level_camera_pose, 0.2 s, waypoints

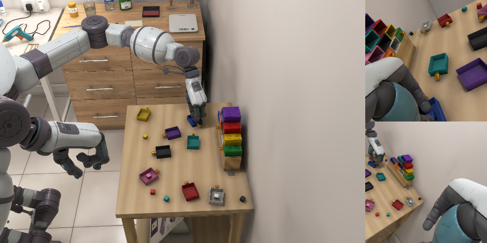R -222 626 506, 0 100 1, 89 0 46, 11, tips 21 35 153, 23 80 154, 9 54 92. L 45 1001 1083, 0 100 0, -43 0 90, 0, tips 22 -45 153, 24 -73 154, 9 -55 90. Base. Camera 1834, 0 69 72, 100 1 0
R444656376500600501589500546011t500500500i500500500m500500500 L511750521500600500457500590000t500500500i500500500m500500500 B500500500

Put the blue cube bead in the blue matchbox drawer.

R444656376500600501589500546012 L512750521500600500460500592000t500499500
